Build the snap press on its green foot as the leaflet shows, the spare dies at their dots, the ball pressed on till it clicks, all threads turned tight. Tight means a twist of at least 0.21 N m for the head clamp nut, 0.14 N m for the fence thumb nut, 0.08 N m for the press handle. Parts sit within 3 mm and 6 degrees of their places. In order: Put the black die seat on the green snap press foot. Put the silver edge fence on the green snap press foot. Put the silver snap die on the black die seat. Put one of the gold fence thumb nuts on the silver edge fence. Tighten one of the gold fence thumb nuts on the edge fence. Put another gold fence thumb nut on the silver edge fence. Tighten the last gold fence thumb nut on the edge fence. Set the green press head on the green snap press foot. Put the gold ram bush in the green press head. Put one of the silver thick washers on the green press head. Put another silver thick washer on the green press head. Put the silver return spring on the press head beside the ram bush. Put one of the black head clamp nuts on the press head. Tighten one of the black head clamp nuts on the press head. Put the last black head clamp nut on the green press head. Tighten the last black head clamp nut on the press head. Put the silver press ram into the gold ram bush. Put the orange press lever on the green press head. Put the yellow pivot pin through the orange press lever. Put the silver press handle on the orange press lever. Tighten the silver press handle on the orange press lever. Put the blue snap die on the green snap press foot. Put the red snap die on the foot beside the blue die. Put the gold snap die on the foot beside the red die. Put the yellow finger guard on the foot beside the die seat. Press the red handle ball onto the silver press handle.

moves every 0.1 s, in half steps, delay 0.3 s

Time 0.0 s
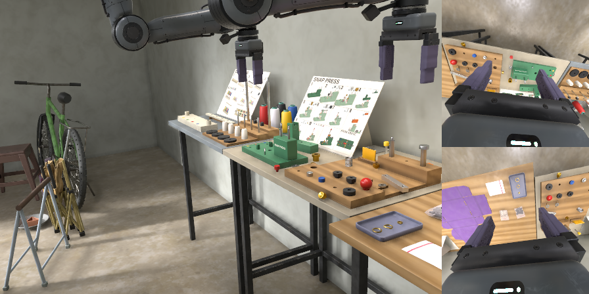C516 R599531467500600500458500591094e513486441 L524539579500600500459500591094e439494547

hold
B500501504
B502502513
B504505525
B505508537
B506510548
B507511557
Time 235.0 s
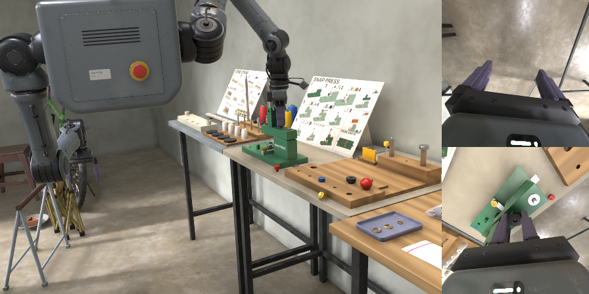C516 R552583615500600500464500407027e509451612 L357631630500600500402500481094e368586540

R496500494499604502500
R496500494499600502500e528486475
R496500494500582500500
R496500494500562500517
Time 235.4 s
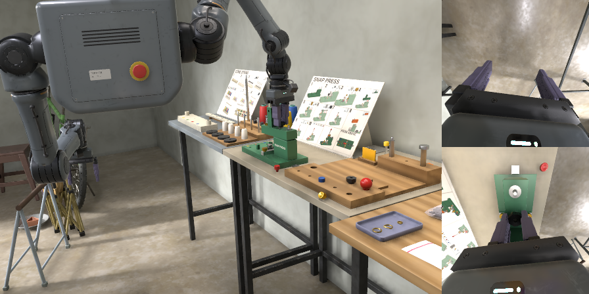C516 R552583615500600500408500460027e514448607 L357631630500600500402500481094e368586540

R496500494499536502500
hold
hold
hold
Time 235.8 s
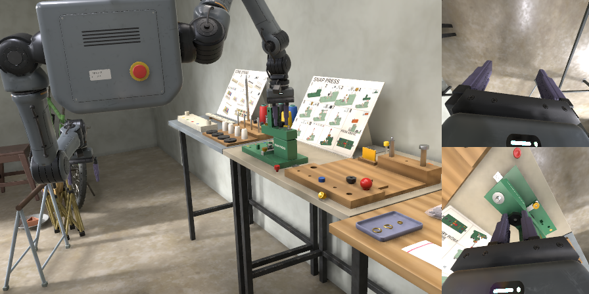C516 R552583615500600500401500514027e518446604 L357631630500600500402500481094e368586540

hold
R502500501500496500500
R500496500500476500500
R500490500500450500500
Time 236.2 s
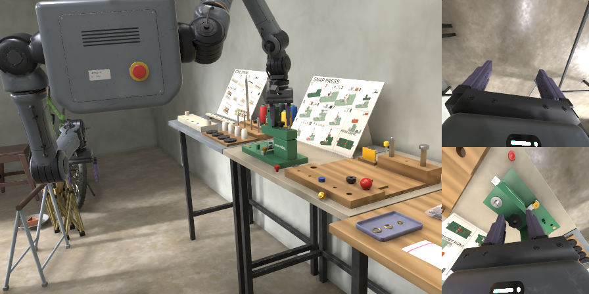C516 R552583614499600500401500516044e518446604 L357631629500600500402500481094e368586540

R500484500502422501500e477496507
R500482500502402501500e473496508
R502478495500394500500e470496509
R505478489500394500500e470498509
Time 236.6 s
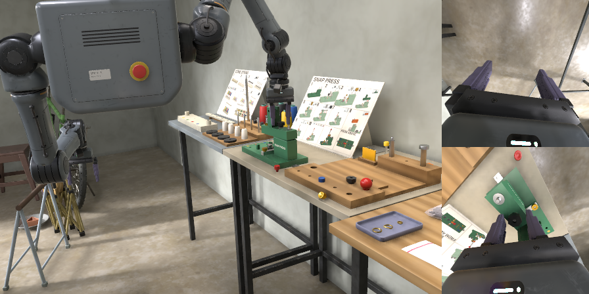C516 R552582614500600500401499488044e514445605 L357631629500600500402500481094e368586540

R505480489500394500500e472502509
R504484491500392500500e474504510
R502492495500392500500e478510514
R501498498500394500500e481516518
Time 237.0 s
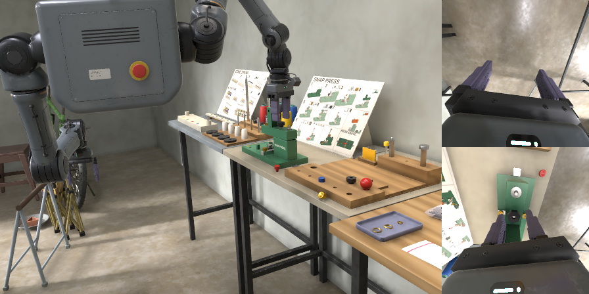C516 R552577613499600500440500420044e508445607 L357631629500600500402500481094e368586540

R500500500502394501500
R500500500502392501500
R500500500500392500500
R502500501500394500500e485518515
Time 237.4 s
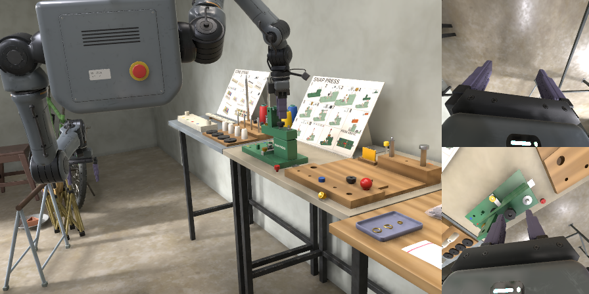C516 R553575612500600500518500402044e503448611 L357631629500600500402500481094e368586540

R499502502500394500500
R499506502500392500500
R497512507502392501500e489526519
R496518509502394501500e494526519
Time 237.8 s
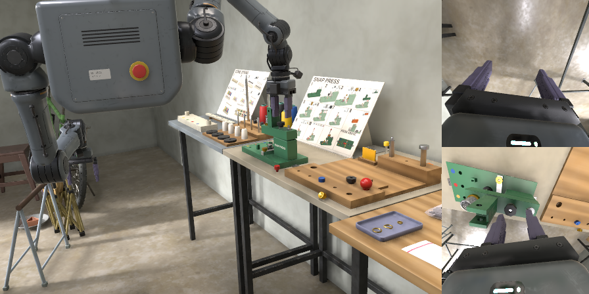C516 R553575612500600500585500447044e499453615 L357631629500600500402500481094e368586540

R496520509500400500500e491530520
R497520507500406500500
R497518503500416500500
R500516500500426500500
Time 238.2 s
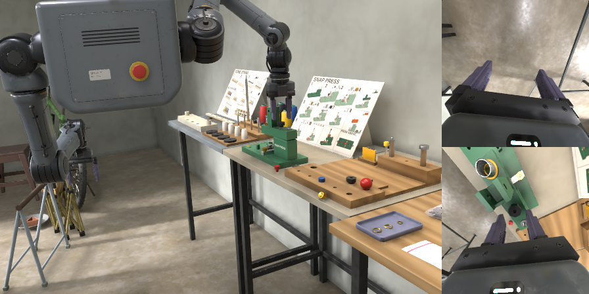C516 R552578614500600500596500527044e496459619 L357631629500600500402500481094e368586540

R500514500500442500500
R500510500502458501460e502512505
R502506501500476500460e506502501
R500502500500492500460
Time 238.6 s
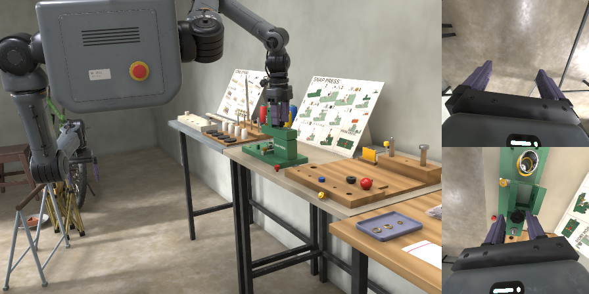C516 R552582614500600500563500578044e494466623 L357631629500600500402500481094e368586540

R500500500500500500500
hold
R498498499499500502465
hold
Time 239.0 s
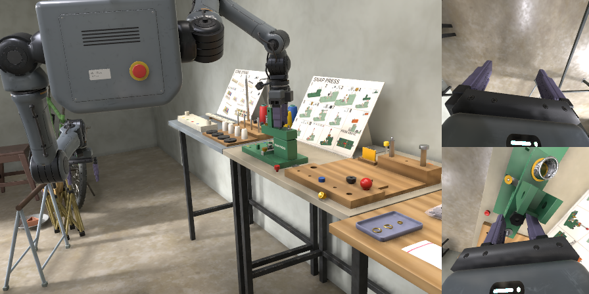C516 R552583614500600500550500586041e495466623 L357631629500600500402500481094e368586540

hold
hold
hold
R496500494497526501500
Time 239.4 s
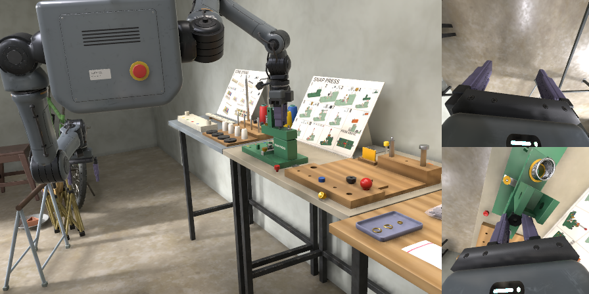C516 R552584615500600501550500586029e495466623 L357631630500600500402500481094e368586540

R496500494497552501500
R496500494499576502500
R496500494499594502500
R496500494497602501500e515476485
R496500494497604501500
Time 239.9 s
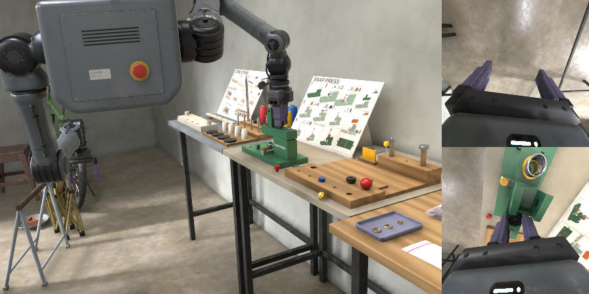C516 R552584615500600501571499570029e496465622 L357631630500600500402500481094e368586540

R496500494499604502500
R496500494499604502500e520476485
R496500494499602502500
R496500494499604502500
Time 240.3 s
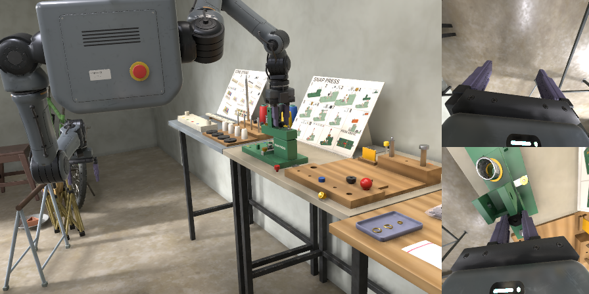C516 R552584615500600500600500501029e499460619 L357631630500600500402500481094e368586540

R496500494499604502500e524476480
R496500494499604502500
R496500494499602502500
R496500494499602502500
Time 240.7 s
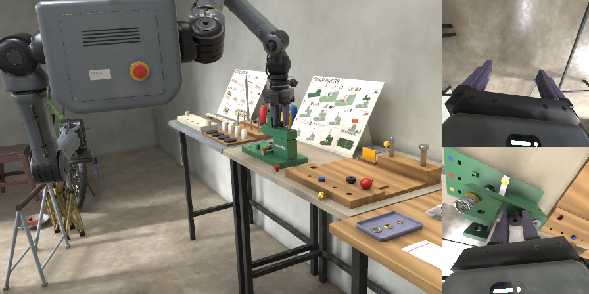C516 R552584615501600500572500430029e504455616 L357631630500600500402500481094e368586540

R496500494499604502500e528478477
R496500494499604502500
R497500492499604502500
R497500492499604502500
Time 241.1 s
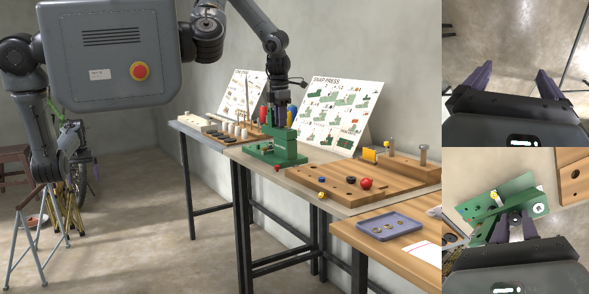C516 R552584615501600500502500400029e508452612 L357631630500600500402500481094e368586540

R497500492500604500500e528482475
R495500491500604500500
R495500491499604502500
R495500491497600501500
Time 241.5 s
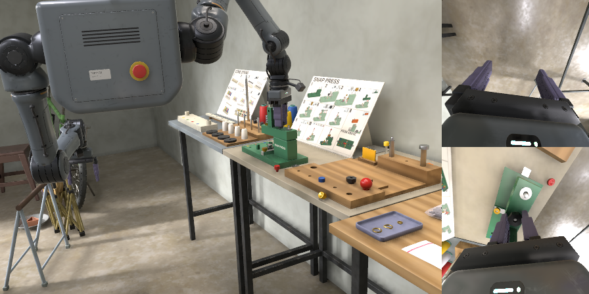C516 R552584615500600500431500428029e514448608 L357631630500600500402500481094e368586540

R495500491497584501500
R495500491497562501515e519490482
R495500491497534501500
R495500491497514501500
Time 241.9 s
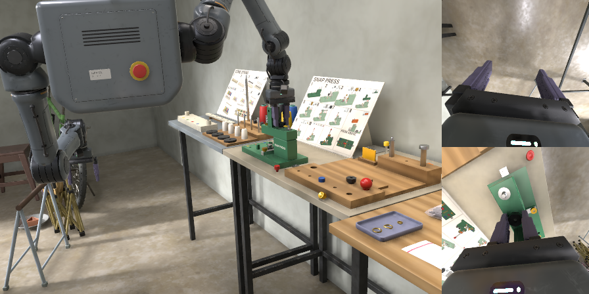C516 R552584615500600500401500487029e518446605 L357631630500600500402500481094e368586540

hold
hold
R500498500500500500500
R501498503500496500500
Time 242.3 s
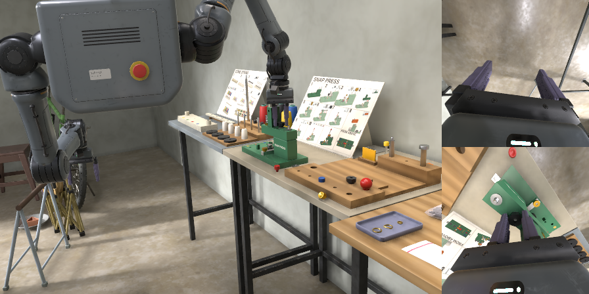C516 R552584615500600499401500517038e520445602 L357631630500600500402500481094e368586540

R500494500500474500500
R500490500500448500500
R500486500500422500500
R500480500501402503500
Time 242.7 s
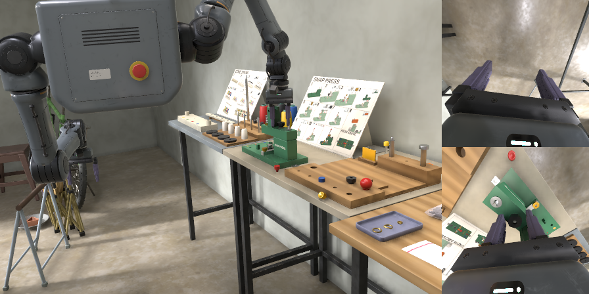C516 R551584614500600499401500516044e520445602 L357631629500600500402500481094e368586540

R502478495499396502500e471496507
R504478491500394500500
R505480489502392501500
R504484491502394501500
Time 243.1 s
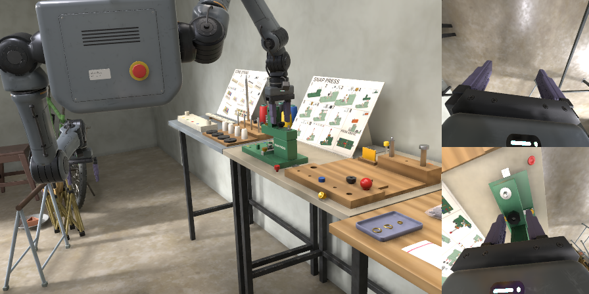C516 R552580614499600499413499451044e512444605 L357631629500600500402500481094e368586540

R502492495500394500500e479508513
R501498498500392500500e482512516
R500500500500392500500
R501500503500392500500
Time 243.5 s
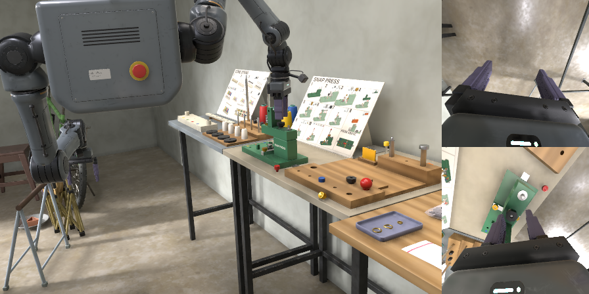C516 R552576612500600500477500403044e506445607 L357631629500600500402500481094e368586540

R500500500499394502500e485516515
R500500500499394502500
R500500500502394501500
R499504502502394501500
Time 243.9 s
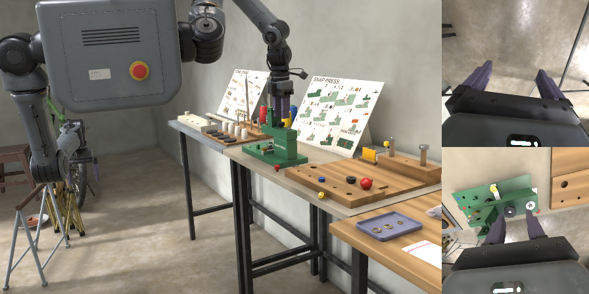C516 R553576612500600499557499418044e502449611 L357631629500600500402500481094e368586540

R496512505499392502500e488526521
R496518509500394500500e491528520
R496520509502400501500e490530522
R497520507501404503500e490532522
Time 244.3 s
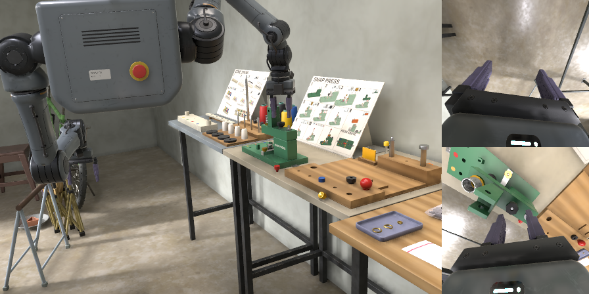C516 R552576612500600499599500486044e498454616 L357631629500600500402500481094e368586540

R498518504500414500500e493530516
R500516500500426500500
R500514500500442500500
R502510501500458500460
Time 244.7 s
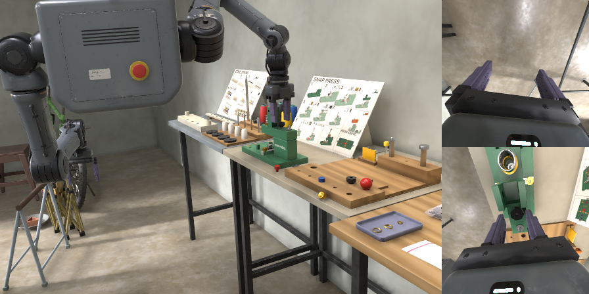C516 R552581614500600499581501558044e496461620 L357631629500600500402500481094e368586540

R499504502502478501460
R500500500502494501460
hold
R500500496497500501467
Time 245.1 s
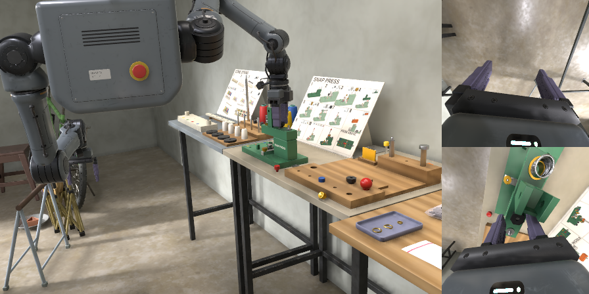C516 R551583614500600499552501585044e495465623 L357631629500600500402500481094e368586540

R497500492
hold
hold
R498500490497526501500
